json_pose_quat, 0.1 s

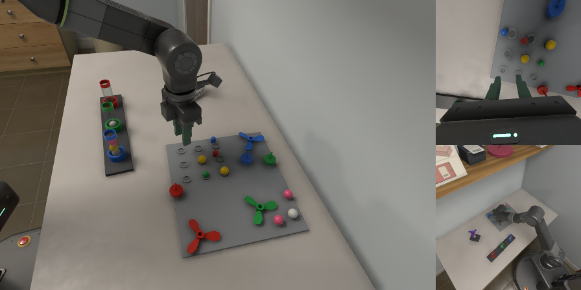R 582 251 82, -1 0 -100, 59 -81 -1, 33. Base. Camera 670 -244 573, 1 69 -72, 100 4 5
{"arm": {"position": [0.582, 0.251, 0.082], "rotation": [0.001, -0.951, -0.308, 0.006], "gripper": 0.033}, "base": [0.000, 0.000, 0.000]}

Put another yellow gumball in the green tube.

{"arm": {"position": [0.618, 0.237, 0.063], "rotation": [0.000, -0.952, -0.308, 0.004]}}
